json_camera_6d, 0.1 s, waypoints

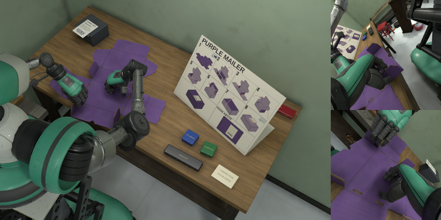R -215 -76 1581, 0 55 84, -95 -27 17, 43, tips 16 17 125, 21 75 126, 4 75 125, -13 76 122, -28 78 110. L -383 -34 1519, 1 55 84, -85 -44 30, 15, tips 16 -33 123, 21 -64 126, 4 -63 125, -12 -64 122, -28 -67 109. Base. Camera 2103, 0 -54 -84
{"right": {"position": [-0.215, -0.076, 1.581], "rotation": [-0.318, 0.794, -0.518, -0.948, -0.267, 0.174], "gripper": 0.043, "thumb": [0.016, 0.017, 0.125], "index": [0.021, 0.075, 0.126], "middle": [0.004, 0.075, 0.125], "ring": [-0.013, 0.076, 0.122], "little": [-0.028, 0.078, 0.110]}, "left": {"position": [-0.383, -0.034, 1.519], "rotation": [-0.534, 0.711, -0.458, -0.846, -0.443, 0.298], "gripper": 0.015, "thumb": [0.016, -0.033, 0.123], "index": [0.021, -0.064, 0.126], "middle": [0.004, -0.063, 0.125], "ring": [-0.012, -0.064, 0.122], "little": [-0.028, -0.067, 0.109]}, "base": [0.000, 0.000, 0.000]}

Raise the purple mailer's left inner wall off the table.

{"right": {"position": [-0.214, -0.071, 1.588], "rotation": [-0.319, 0.792, -0.520, -0.948, -0.265, 0.179], "gripper": 0.041, "thumb": [0.014, 0.020, 0.124], "index": [0.021, 0.077, 0.126], "middle": [0.003, 0.076, 0.126], "ring": [-0.013, 0.075, 0.122], "little": [-0.028, 0.078, 0.110]}, "left": {"position": [-0.383, -0.035, 1.520], "rotation": [-0.534, 0.710, -0.460, -0.846, -0.442, 0.299], "gripper": 0.021, "thumb": [0.015, -0.029, 0.125], "index": [0.021, -0.065, 0.126], "middle": [0.004, -0.066, 0.126], "ring": [-0.012, -0.065, 0.122], "little": [-0.028, -0.068, 0.109]}, "base": [0.000, 0.001, 0.000]}
